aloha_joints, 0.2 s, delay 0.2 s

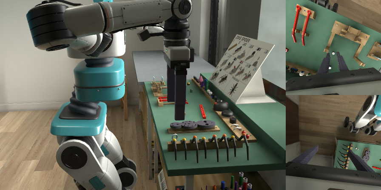R joints 48 106 -35 127 -73 95 -153, 281 -423 225, 0 0 -100, 0 100 0, 128. L joints 95 68 -111 105 -93 73 -112, 424 368 51, 0 0 -100, -52 86 0, 28. Torso joints 328. Base. Camera 161 -1146 497, 4 95 -31, 100 -5 -2
[1.655, 1.195, -1.940, 1.831, -1.617, 1.283, -1.960, 0.22, 0.842, 1.846, -0.613, 2.217, -1.275, 1.654, -2.668, 1.00, 0.328, 0.000, 0.000, 0.000]

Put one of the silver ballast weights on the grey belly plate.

[1.647, 1.194, -1.942, 1.830, -1.623, 1.274, -1.960, 0.22, 0.842, 1.846, -0.613, 2.218, -1.275, 1.655, -2.667, 1.00, 0.328, 0.000, 0.000, 0.001]
